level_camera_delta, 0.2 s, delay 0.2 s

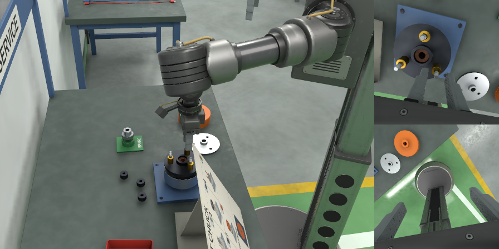R 235 547 1347, 0 100 0, 29 0 96, 110. L 30 822 979, 0 100 0, -14 0 99, 30. Base. Camera 957, 2 61 79, 100 -3 0

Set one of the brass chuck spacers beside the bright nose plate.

R500500500 L500521500500499500500
